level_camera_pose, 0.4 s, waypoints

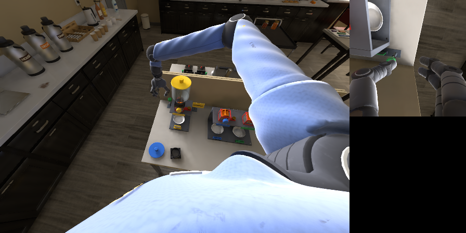R -119 721 706, 1 100 8, -100 0 8, 56, tips 0 -40 176, 15 38 178, -15 38 178. Base. Head -15 56. Camera 928, 0 83 55, 100 0 0
R470680426501600508400500508056t500500500i500500500m500500500 B500500500 E500500

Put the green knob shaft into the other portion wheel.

R489695436500600509400500508056t500499500
